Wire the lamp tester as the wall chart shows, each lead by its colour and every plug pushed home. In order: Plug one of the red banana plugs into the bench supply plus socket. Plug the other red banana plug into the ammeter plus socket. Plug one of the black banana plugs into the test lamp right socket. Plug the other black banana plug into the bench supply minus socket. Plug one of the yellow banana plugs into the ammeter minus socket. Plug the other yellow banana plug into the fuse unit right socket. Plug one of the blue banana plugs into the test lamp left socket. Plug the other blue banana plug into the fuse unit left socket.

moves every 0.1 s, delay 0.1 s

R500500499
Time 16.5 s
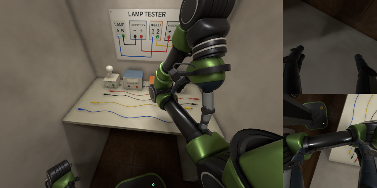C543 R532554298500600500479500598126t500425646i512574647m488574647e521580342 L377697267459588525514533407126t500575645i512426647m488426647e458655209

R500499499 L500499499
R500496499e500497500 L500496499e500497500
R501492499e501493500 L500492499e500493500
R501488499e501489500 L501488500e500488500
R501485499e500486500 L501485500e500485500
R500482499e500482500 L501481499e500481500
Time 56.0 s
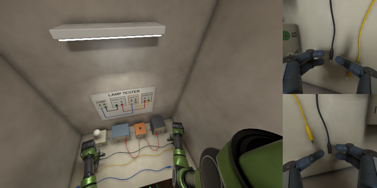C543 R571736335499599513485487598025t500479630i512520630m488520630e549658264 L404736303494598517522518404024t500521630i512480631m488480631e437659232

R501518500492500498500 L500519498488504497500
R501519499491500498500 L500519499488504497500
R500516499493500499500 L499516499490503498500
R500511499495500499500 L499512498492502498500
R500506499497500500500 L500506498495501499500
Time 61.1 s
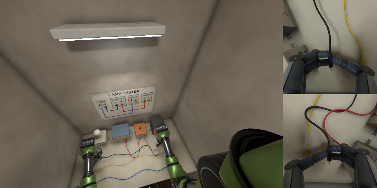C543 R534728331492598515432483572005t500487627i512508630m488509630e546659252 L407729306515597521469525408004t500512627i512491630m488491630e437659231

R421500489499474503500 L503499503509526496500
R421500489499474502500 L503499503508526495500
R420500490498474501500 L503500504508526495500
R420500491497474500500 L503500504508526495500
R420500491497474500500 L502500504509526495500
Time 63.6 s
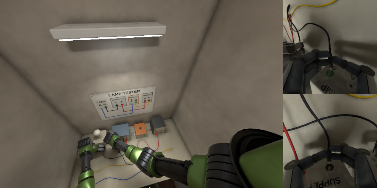C543 R443735326480598498406480473005t500487627i512508630m488509630e505645279 L411734319555582513418557491004t500512627i512491630m488491630e434658238

hold
R500499502 L500500503501503501500
R500499505500499500500 L500500506503506502500
R500499507 L500500508
R500500507 L500499507502503501500
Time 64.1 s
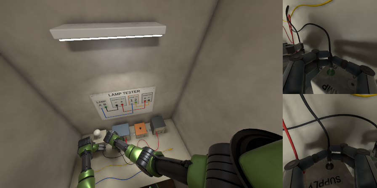C543 R443735328480598497406481473005t500487627i512508630m488509630e504644280 L411734321555583512417556496004t500512627i512491630m488491630e433658239

R500500507 L500499507
R500499506 L500499506
R500498506 L499499506
R500498506 L499498507
R500499507 L499498508
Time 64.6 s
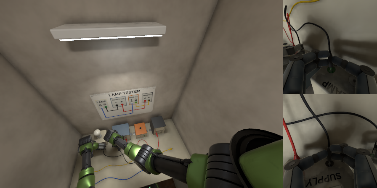C543 R442735331481598497406481472005t500487627i512508630m488509630e502642283 L411734324555583512417556497004t500512627i512490630m488492630e432658242

R500499508 L499498508
R500499506
hold
hold
R500499504 L500498504
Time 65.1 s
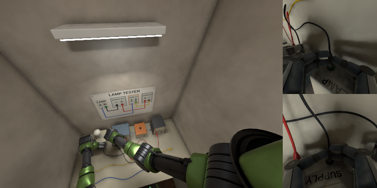C543 R442734332481598497406481472005t500487627i512508630m488509630e501641284 L410734325555583512417556497004t500513627i512490630m488492630e432657244

Rt500513492i500489494m500489493 L500498505t500487492i500511494m500511493
R500499506501500501500t500515489i500487492m500486491 L499498507t500484489i500513492m500514491
R499499508502501501500t500515489 L499498509
R499498510503501501500t500515490 L499498510502500500500i500514492
R498498511503501501500 L499497512
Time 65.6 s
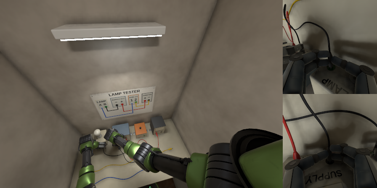C543 R442734334480598500406481472003t500489626i512508630m488509630e501641285 L410734327555582513417556497003t500511627i512490630m488492630e431657246

R498498512i500486492 L498497513502499501500
R498499511502501501500 L498497514
hold
hold
hold
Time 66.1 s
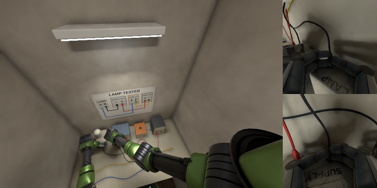C543 R441734336480598502406481473002t500489626i512509630m488509630e500640286 L410734329555583514417555497003t500511626i512491630m488492630e431657247

L499498510
hold
R499499508t500513492 L499498509i500513492
R500499504t500508495i500492494m500492494 L500499504t500491494i500508494m500508494
R501499500500500500500t500498501i500502499m500503499 L501500499500500500500t500501500i500497498m500497498
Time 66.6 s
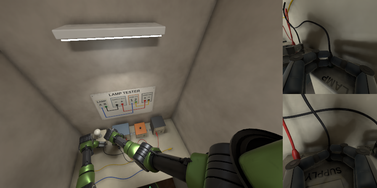C543 R441734335480598502406481473002t500490626i512509630m488509630e501641286 L410734328555583514417555497002t500511626i512491630m488492630e431657247

R501500499t500490503i500510500m500510500 L502500498t500509503i500490500m500489500
Rt500489504i500511501m500511501 Lt500511504i500489501m500488501
R501500498t500490504i500510501m500511502 Lt500510504i500491502m500490502
Rt500496501i500504500m500508501 Lt500504502i500496501m500495501
Rt500499500 Lt500501500m500499500
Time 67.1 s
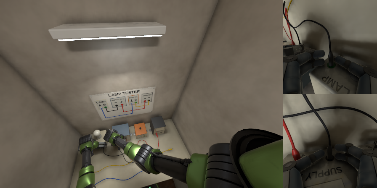C543 R441734333480598503406481473026t500478630i512521631m488522631e502642282 L410734326555583514417556497025t500522630i512480630m488480631e431657243

Rt500501500m500499500 Lt500499499
hold
hold
R502497499 L500497499
R503494497m500499500 L498494497
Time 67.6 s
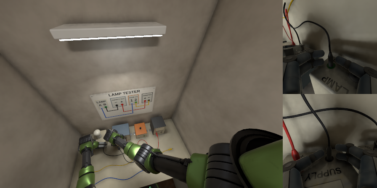C543 R442734333480598502406481473025t500479630i512520630m488521631e502641282 L410734326555583514417556497024t500521629i512480631m488480630e432657243

R504489494 L496490494
R507485492500501500500 L494488490499499501500
R514485493500507500500 L494487485498494501500
R524488495499514500500 L495489480497488502500
R543492496499522500500 L495491476495480502500
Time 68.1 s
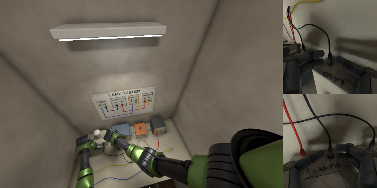C543 R447729331480598504403481483024t500479630i512520630m488520631e509646278 L407729320552584517417554488024t500521629i512480631m488480630e433658239

R560494494498528500500 L495492473493475503500
R573496493498530500500 L495494473492471504500
R578497492498529500500 L495496474491470504500
R579499492499528500500 L496498476491470504500
R579500493499528500500 L495499477491470504500
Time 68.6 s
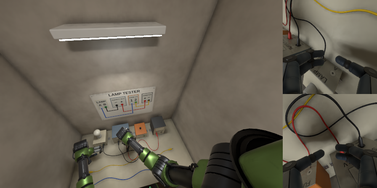C543 R475727329482598509404481522024t500479630i512520630m488520631e530656268 L404727310539588526427547451024t500521629i512480631m488480630e437659230

R578501493500527501500 L495499478492470504500
R578500493501527502500 L495499478492469504500
R579500492502527501500 L496499478491469504500
R578500492501527501500 L496499478491470504500
R578500492501527500500 L496500478491470504500
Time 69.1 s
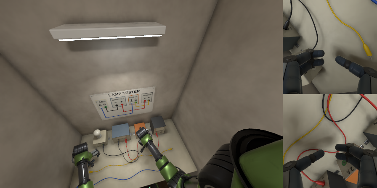C543 R513727326485597517425478562024t500479630i512520630m488520631e546659252 L401727300519594528460533415024t500521629i512480631m488480630e440659226

R578500493500527500500 L495500478492470503500
R577500493500527499500 L495499478492470503500
R577501493499528499500 L495501477492470504500
R575507493498528499500 L494507474492470504500
R572513494496528499500 L493514471493471504500
